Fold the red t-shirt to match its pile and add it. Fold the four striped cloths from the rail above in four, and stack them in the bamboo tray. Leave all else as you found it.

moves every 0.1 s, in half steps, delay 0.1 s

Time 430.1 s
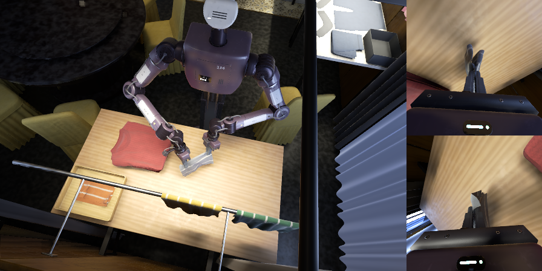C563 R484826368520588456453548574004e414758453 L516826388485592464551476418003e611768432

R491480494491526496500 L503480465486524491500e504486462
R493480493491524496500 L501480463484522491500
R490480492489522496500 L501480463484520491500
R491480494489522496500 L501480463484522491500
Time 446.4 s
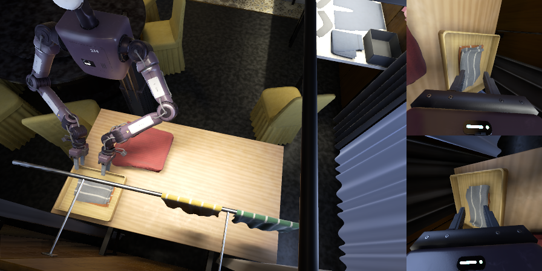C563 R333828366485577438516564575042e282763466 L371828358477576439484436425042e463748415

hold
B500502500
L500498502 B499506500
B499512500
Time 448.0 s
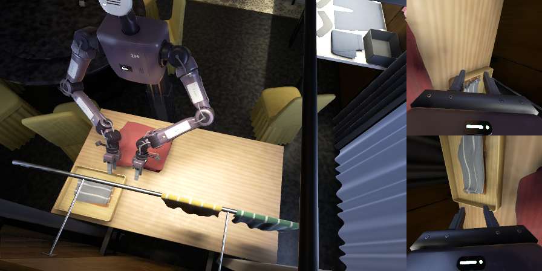C563 R383828360485577438516564575042e332763460 L420827352477576439484436425042e512748409

B494563501
B495563501
B495564500
B495563500
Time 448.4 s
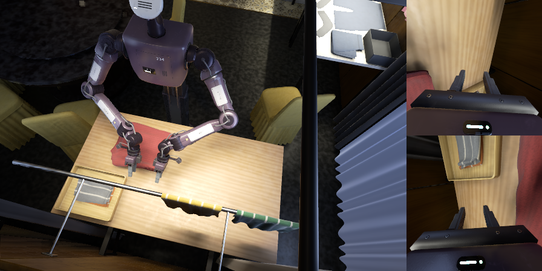C563 R412827357485577438516564575042e360763456 L449827349477576439484436425042e541748405

B494562500
B494560500
B495557500
B496555501
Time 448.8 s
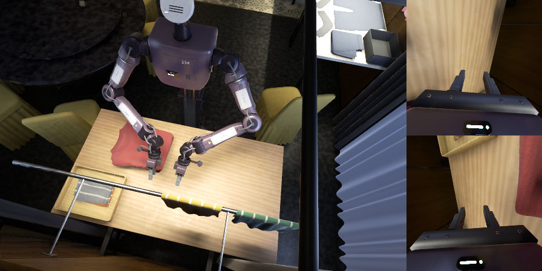C563 R440827353485577438516564575042e388763452 L477828345477576440484436425042e569748402

B496552501
B496547500
B496543500
B496539500
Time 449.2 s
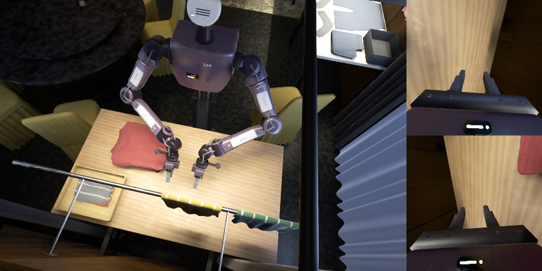C563 R463828350485577438515564575042e412763449 L501828342477576440485436425042e592748399

B497534500
B497528500
B498523500
B499517500
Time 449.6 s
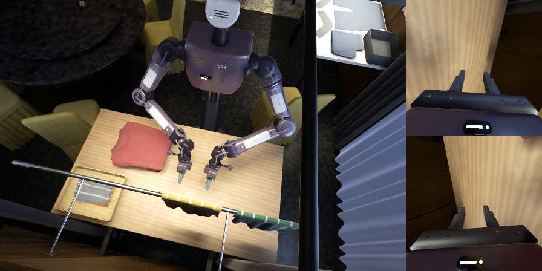C563 R479827348485577438515564575042e427763447 L516827340477576439485436425042e607748397

B499511500
B499505500
hold
hold
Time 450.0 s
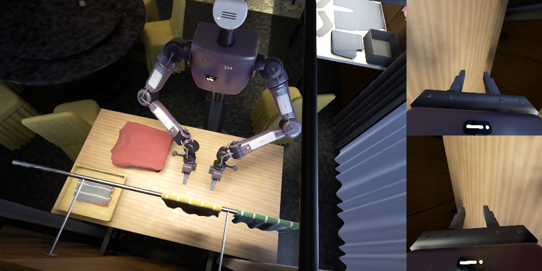C563 R484828347485577438515564575042e433763447 L522828339477576440485436425042e613748396

hold
hold
hold
R497462495490498500500 L507462492490500502500
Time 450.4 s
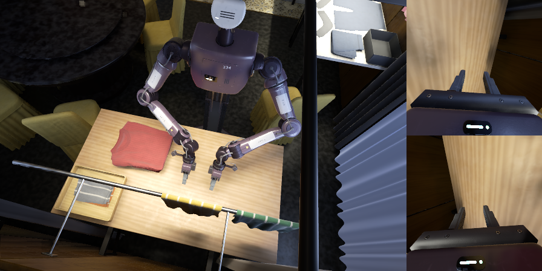C563 R484828347485577438516564575042e432763447 L521827339477576439484436425042e613748396

R489426488477494499500 L509426484480500504500
R485416487475494499500 L508414482477500505500
R485416487475494499503 L506416482477500505500
R486414484475494499500 L508414480475500505500
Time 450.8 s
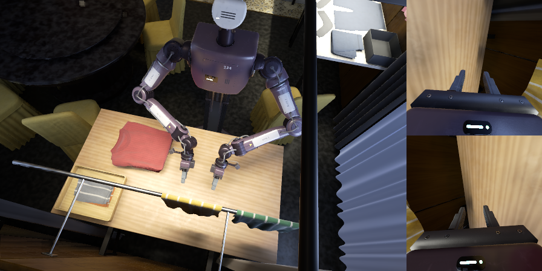C563 R482815345488568428514573567042e426758447 L523815336475568431486427433042e618743396

R486416484475494499500 L510416479475502505503
R490418484484496501500 L506420478477500505500e512466487
R492420481494500501500 L499420478478498505500e503470485
R493420479 L497420478478498505500
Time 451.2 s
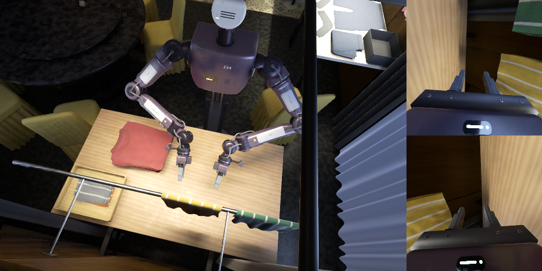C563 R479796341491556417511583555045e419752447 L524796331472553420489416448042e622736394

R492424481498502500500 L500422480476500503500
R494422483496502501500 L498422482476500503500
R496420482 L498420482477498505500
R494420481498500500500 L498420480477498505500
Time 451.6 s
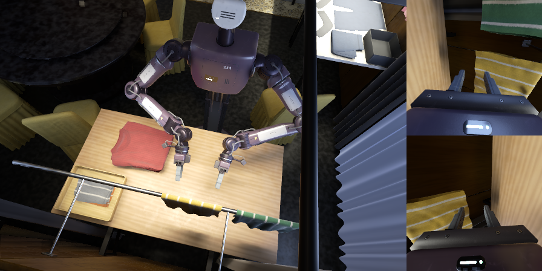C563 R477779336490554416511584553045e419752447 L524779326472538412492408463045e622730391

R492422481497500503500 L498422480478498505500e490474484
R493420477495500503500 L495426478482500504500
R494416471490500502500 L495428475484500503500
R493416469488502503500 L497430474486500503500
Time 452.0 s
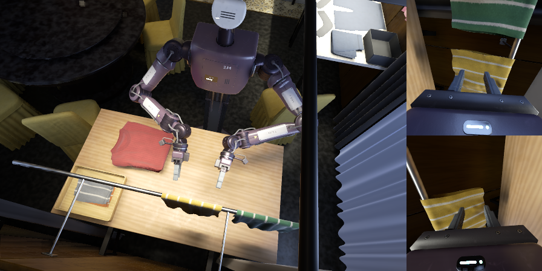C563 R476761331489552415510586551045e425756444 L523762321471523407496403477045e621725388

R494414471488502503500 L495432477486500503500
R494412473488500503500 L495428475486500503500
R494418473490500502500 L493434477486500503500
R492446473502500500500 L495456478e494486493
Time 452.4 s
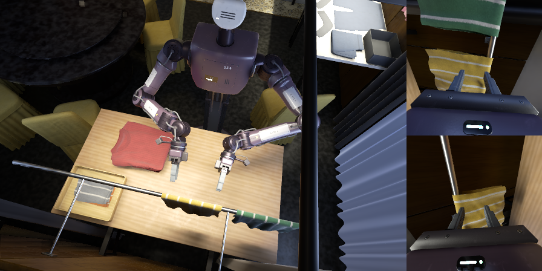C563 R474742324488544411509590543045e430755436 L522746315471512405498401488045e621721387

R493478477516500497500 L496480480
R496492480520500496500 L496490480
R498492480520500496500 L496492482
R496492480522500495500 L496490482
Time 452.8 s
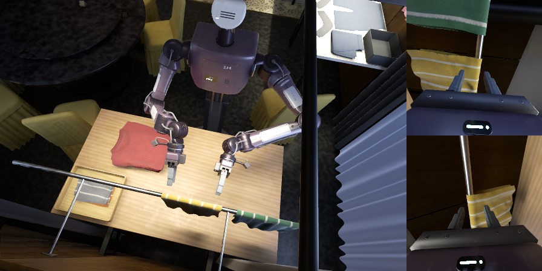C563 R473735318489551415510586550045e446758427 L521740309471509405499400491045e620720386

R496494482522500495500 L496492482
R494500483522502495500 L494494481
R492510481523502495500 L493500479
R494514481523500495500 L493500477
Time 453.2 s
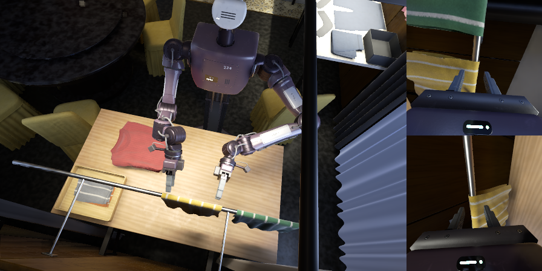C563 R472734312491565425513576564045e462755418 L520739304471509405499400491045e619720386

R496514480522500495500 L491502475
R493522479514500497500 L491502467
R493530477 L490502463
R493520487 L493500477
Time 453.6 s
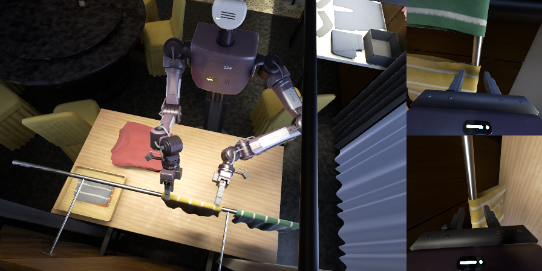C563 R471739307494576436515564575045e467748411 L519739297471509405499400491045e616721384

hold
hold
R501498506
hold
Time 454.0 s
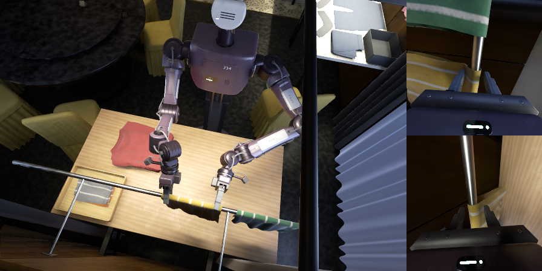C563 R470742305493576436516564575045e465748412 L518740293471509405499400491045e615722384

hold
R496500501 L496500501
R494500501 L494500501
hold
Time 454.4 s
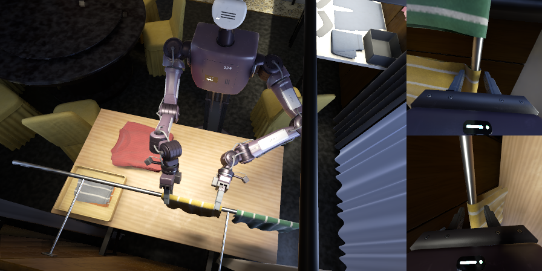C563 R470742305493576436516564575045e464748412 L518740293471509405499400491045e614722384

hold
hold
hold
hold
